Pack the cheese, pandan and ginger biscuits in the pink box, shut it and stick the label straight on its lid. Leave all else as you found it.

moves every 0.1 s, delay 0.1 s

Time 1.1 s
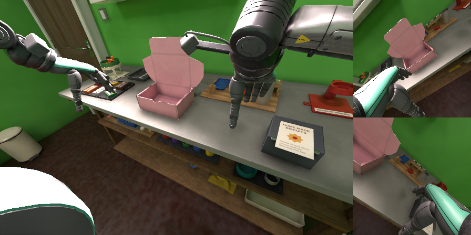C539 R532555322500600500549500587096t515488623i521606624m504606625r487607622l472604602e589523252 L432548344499600500451500413096t515512623i521394624m504394625r487393622l472396602e383557274 E530527

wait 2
Li501500500r500511501l500502501
Li502500500m501500500r500542494l502524507
Li502500500m502500500r502563467l506554496
Lr503551448l507561468
Lr502523457l505539455
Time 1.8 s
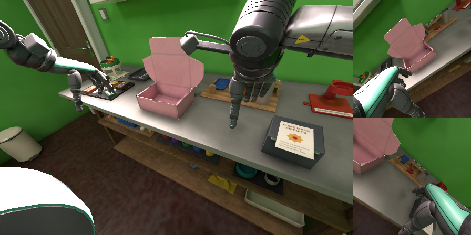C539 R532555322500600500549500587096t515488623i521606624m504606625r487607622l472604602e589523252 L432548344499600500451500413096t515512623i523395624m505394625r488437613l474423609e383557274 E530527

Ll501510465
Ll500499484
Lr500500498
Lr500499496l501500497
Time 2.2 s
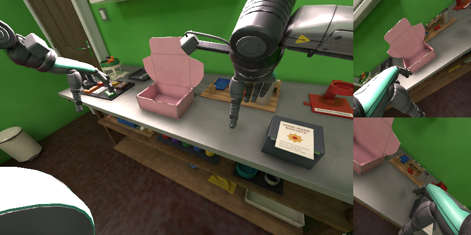C539 R532555322500600500549500587096t515488623i521606624m504606625r487607622l472604602e589523252 L432548344499600501451500413096t515512623i523394624m506394625r490460571l478461563e383557274 E530527

Ri501500500r500489501l500498501 Lr500500498
Ri502500500m501500500r500458494l502476507 Lr500500498
Ri502500500m502500500r502437467l506446496 Lr500500498
Rm502500500r503449447l507439468
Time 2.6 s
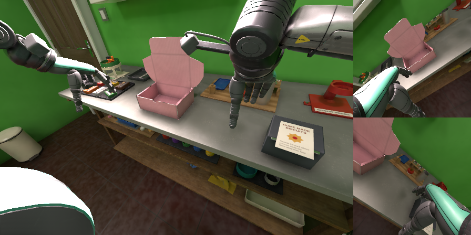C539 R532555322500600500549500587096t515488623i522605624m504606625r487590622l472598605e589523252 L432548344499600501451500413096t515512623i523394624m506394625r490460568l479461560e383557274 E530527

Rr502477457l505462455
Rl501489465
Rl500500486
Rr500500498l501500497
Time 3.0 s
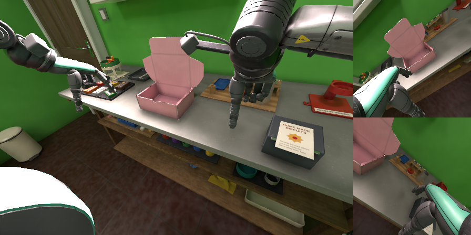C539 R532555322500600500549500587096t515488623i523606624m506606625r490539571l479538566e589523252 L432548344499600501451500413096t515512623i523394624m506394625r490460566l479461560e383557274 E530527

Rr500500498l501500498
R500501499499500502500r500500498
R499502497498501504500r500500498l500500498
R498504496498501507500r500500498e504502497
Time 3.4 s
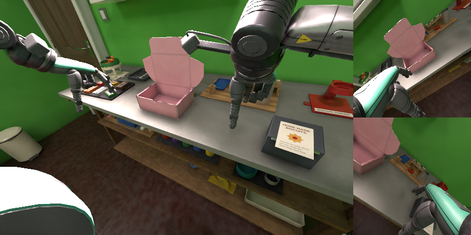C539 R532555322498600499549502587096t515488623i523606624m506606625r490539569l479538562e589523252 L432548344499600501451500413096t515512623i523394624m506394625r490460566l479461560e383557274 E530527

R497505495497502510500l500500499e507503495
R496506493495502513500r500501499l500501499e508503494 L500499499
R495507491494503515500r500501499e510507493
R493506489493504518500e511508492
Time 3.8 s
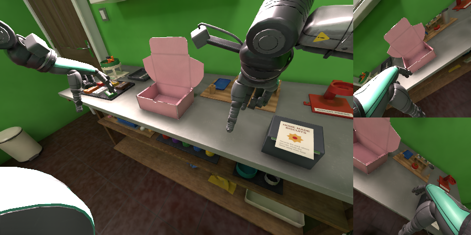C539 R530558319482598493551515585096t515488623i523606624m506606625r490540567l479539560e592524250 L432548344499600500451500413096t515512623i523394624m506394625r490460566l479461560e383557274 E530527

R492505487491505521500e512507490
R491502486490506524500e514509488
R490499485490508526500e515510486
R490495484488510528500e515511485
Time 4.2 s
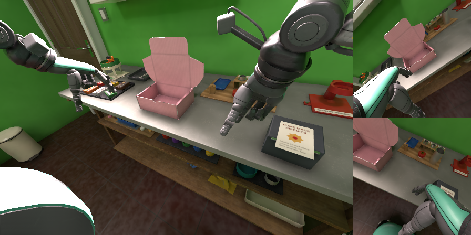C539 R525559313451586484548542577096t515488623i523606624m506606625r490540566l479539560e597527245 L432548344499600500451500413096t515512623i523394624m506394625r490460566l479461560e383557274 E530527

R490489484486511531500e516511482
R492484484485512533500e516513481
R494478486484514535500e517513478
R497472488482516536500e517512475
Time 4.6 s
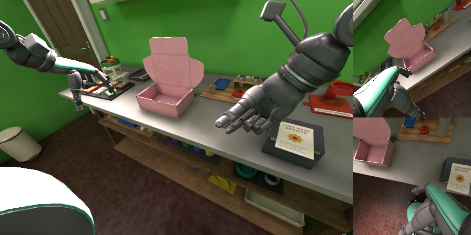C539 R519552306416551481533575557096t515488623i523606624m506606625r490540566l479539560e604533238 L432548344499600500451500413096t515512623i523394624m506394625r490460566l479461560e383557274 E530527

R503465491480517538500e516512474
R509460494478518539500e515513472
R517457497477519540500e514513470
R526454501475519541500e513512468
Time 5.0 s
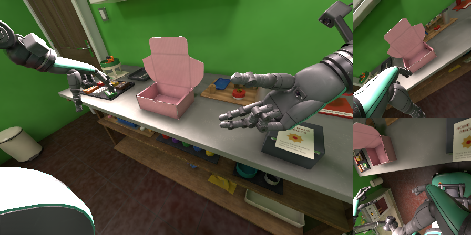C539 R520535303400495500495596526096t515488623i523606624m506606625r490540566l479539560e610538227 L432548344499600500451500413096t515512623i523394624m506394625r490460566l479461560e383557274 E530527

R536454505473519542500e512512466
R545456508472519543500e510510466
R554460509472519544500e508509464
R562465510471518545500e507508462
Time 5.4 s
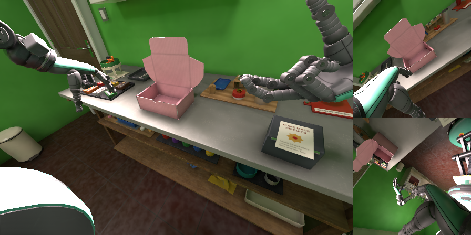C539 R538514307425446539441581498096t515488623i523606624m506606625r490540566l479539560e615542213 L432548344499600500451500413096t515512623i523394624m506394625r490460566l479461560e383557274 E530527

R569472509470517546500e505505462
R574481508470516546500e503503462
R577489506471515546500e501501462
R578498502472514546500e499499463
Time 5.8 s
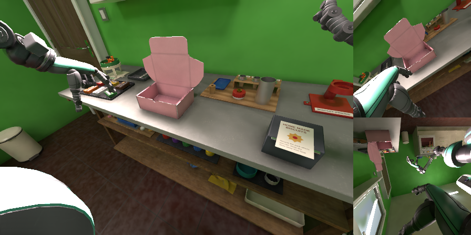C539 R569503313480441578403524493096t515488623i523606624m506606625r490540566l479539560e618543197 L432548344499600500451500413096t515512623i523394624m506394625r490460566l479461560e383557274 E530527

R577506497473513546500e497497463
R573513493474512546500e496493464
R568519488475512546500
R562524484477512546500
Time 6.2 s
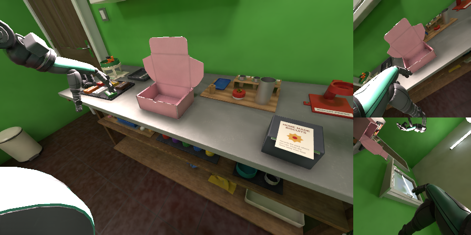C539 R603508312524480595410459514096t515488623i523606624m506606625r490540566l479539560e617541182 L432548344499600500451500413096t515512623i523394624m506394625r490460566l479461560e383557274 E530527

R555525480479511545500
R547528476481509544500
R540528473482509543500
R532527472484509541500
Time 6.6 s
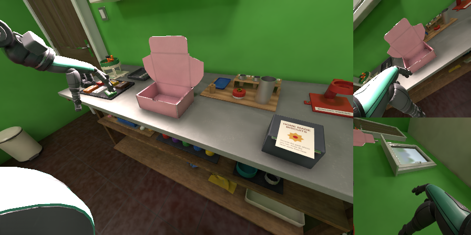C539 R625521303534530589455422544096t515488623i523606624m506606625r490540566l479539560e613537168 L432548344499600501451500413096t515512623i523394624m506394625r490460566l479461560e383557274 E530527

R524525471486508539500
R517523471487507537500
R511520472489507535500
R506517473490506534500e487485481
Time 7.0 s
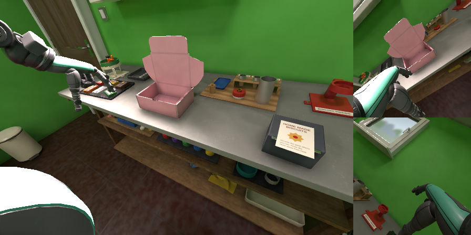C539 R634533290516563576507422563096t515488623i523606624m506606625r490540566l479539560e608532158 L432548344499600500451500413096t515512623i523394624m506394625r490460566l479461560e383557274 E530527

R502514475491506532500e488484485
R499511477492505529500e488486485
R496509479494505526500e489489488
R495506482495504523500e490490490
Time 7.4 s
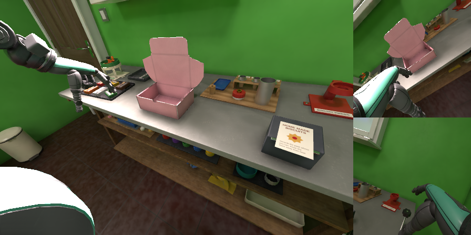C538 R633541280490573567545443569096t515488623i523606624m506606625r490540566l479539560e603526151 L432548344499600500451500413096t515512623i523394624m506394625r490460566l479461560e383557274 E530527

R494504484495503520500e491491492
R494503486496503518500e492492494
R495501489497503515500e493493494
R495501491497502512500e495494496
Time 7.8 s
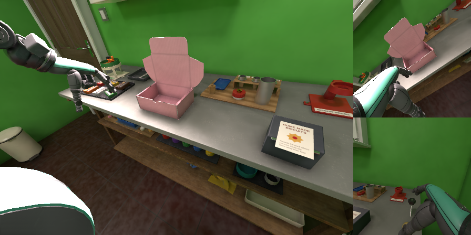C539 R630542273472572564562463569096t515488623i523606624m506606625r490540566l479539560e598522147 L432548344499600500451500413096t515512623i523394624m506394625r490460566l479461560e383557274 E530527

R496500493498501509500e496496497
R497500495499501507500e497497498
hold
R499499499500500501500
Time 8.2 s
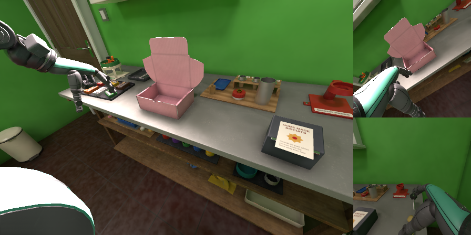C538 R628542271464569563568473568096t515488623i523606624m506606625r490540566l479539560e597520146 L432548344499600500451500413096t515512623i523394624m506394625r490460566l479461560e383557274 E530527

L500500500
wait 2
L502500501
L510499507502498499500
L524498516506496496500
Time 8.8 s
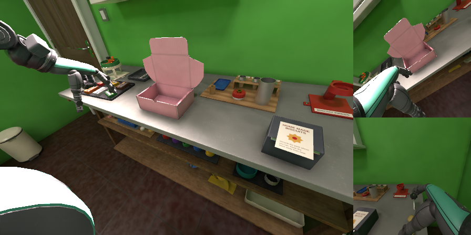C538 R628542270464569563568473569096t515488623i523606624m506606625r490540566l479539560e596520146 L432549344499600500451500413096t515512623i523394624m506394625r490460566l479461560e383557274 E530527

L541497524509495493500
L556497527512495490500
L567498525513496488500
L573499518513499485500
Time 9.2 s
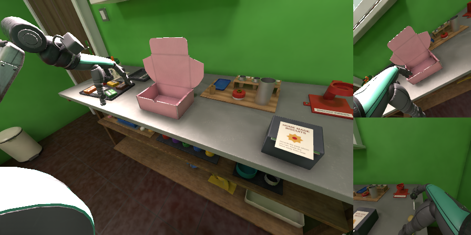C538 R628542271464569563568473569096t515488623i523606624m506606625r490540566l479539560e596520146 L449548354508599512457515411096t515512623i523394624m506394625r490460566l479461560e383553279 E530527

L572500509511503483500
R500500500 L563501500508505484500
L549502495505505487500
L532502494503505491500
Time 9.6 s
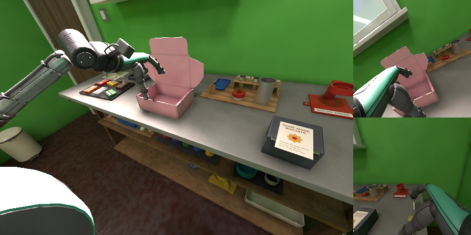C538 R628542271464569563568473568096t515488623i523606624m506606625r490540566l479539560e596520146 L478548359529592526460536416096t515512623i523394624m506394625r490460566l479461560e385544286 E530527

L514501496
L503500499501501498500
L500500500
hold
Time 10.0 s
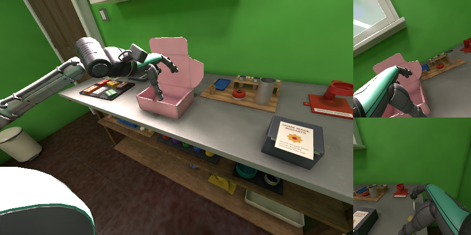C538 R628542271464569563568473569096t515488623i523606624m506606625r490540566l479539560e596520146 L487548357538589527459542419096t515512623i523394624m506394625r490460566l479461560e386542288 E530527

hold
B500503500
B501509500
B502518499
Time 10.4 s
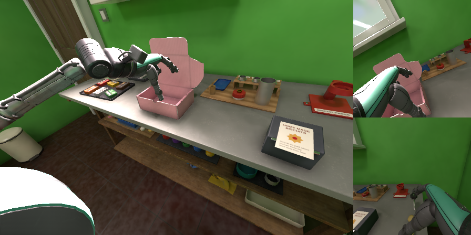C538 R628543271464569563568473568096t515488623i523606624m506606625r490540566l479539560e596520146 L487548357538589527459542419096t515512623i523394624m506394625r490460566l479461560e386542288 E530527

B503527499
B504536499
B505543499
B506549498
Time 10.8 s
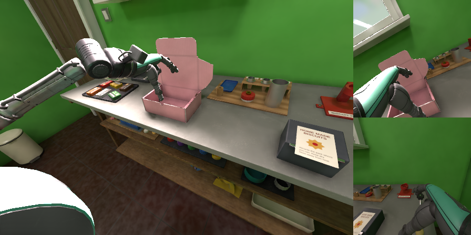C538 R628543271464569563568473568096t515488623i523606624m506606625r490540566l479539560e598520145 L487548357538589527459542419096t515512623i523394624m506394625r490460566l479461560e388542287 E530527

B506554498
B506559498
B507563499
B507566498
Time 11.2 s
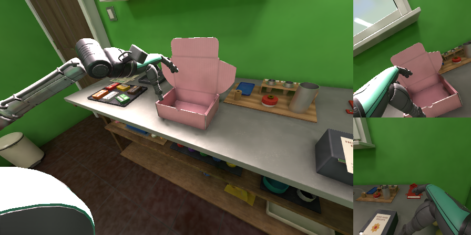C538 R628543271464569563568473568096t515488623i523606624m506606625r490540566l479539560e599520144 L487548357538589527459542419096t515512623i523394624m506394625r490460566l479461560e388542286 E530527

B508567498
B508567498
B507566498
B507564498
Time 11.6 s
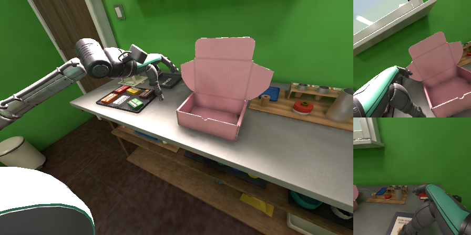C539 R628542271464569563568473569096t515488623i523606624m506606625r490540566l479539560e600520144 L487548357538589527459542419096t515512623i523394624m506394625r490460566l479461560e389542285 E530527

B507561498
B506557498
B505551498
B505545499
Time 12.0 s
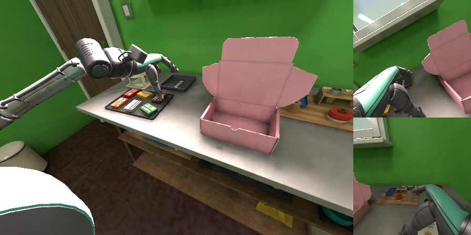C539 R628542271464569563568473569096t515488623i523606624m506606625r490540566l479539560e599520144 L487548357538589526459542419096t515512623i523394624m506394625r490460566l479461560e389542286 E530527

B504537499
B503530499
B502521499
B502513500
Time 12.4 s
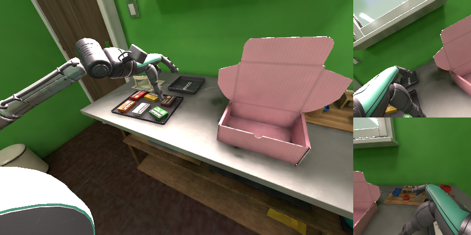C539 R628542271464569563568473569096t515488623i523606624m506606625r490540566l479539560e598520145 L487548357538589526459542419096t515512623i523394624m506394625r490460566l479461560e387542287 E530527

hold
hold
hold
hold
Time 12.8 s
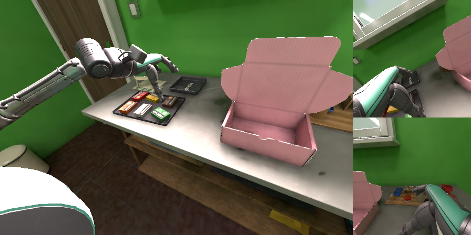C538 R628543271464569563568473569096t515488623i523606624m506606625r490540566l479539560e596520146 L487548357538589527459542419096t515512623i523394624m506394625r490460566l479461560e386542288 E530527

hold
hold
hold
hold
